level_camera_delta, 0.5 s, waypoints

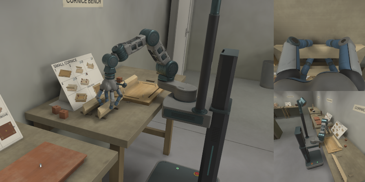R -133 583 1344, 0 100 0, -93 0 -37, 63, tips 0 -41 156, 41 0 157, 0 41 157, -41 0 156. Base. Camera 642, 2 34 94, 100 -5 0

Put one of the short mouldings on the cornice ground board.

R505432510500507500486t500525490i460500481m500460481r540500481 B500500500
